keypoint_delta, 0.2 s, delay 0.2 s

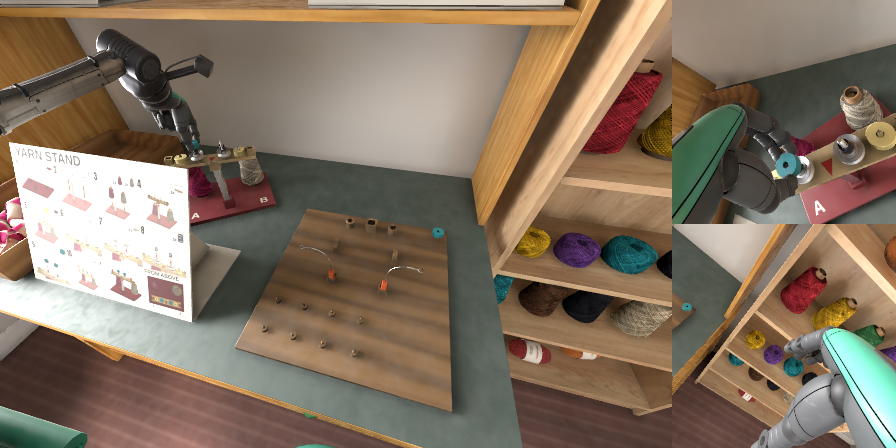R 428 73 139, -1 100 0, 21 0 98, 96, tips 15 -12 123, 21 106 124, 4 106 125, -13 107 122, -28 104 102. L -344 292 582, 0 100 0, 34 0 -94, 18, tips 12 -32 123, 25 -64 125, 6 -66 124, -10 -43 56, -22 -42 51. Base. Head 12 39. Camera 508, -1 70 72, 100 2 0

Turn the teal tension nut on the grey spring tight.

R500500500t500500500i500500500r500500500 L500499500497501513503501488t500500500i500499500m499500500r500500500l500500500 B500500500 E501500
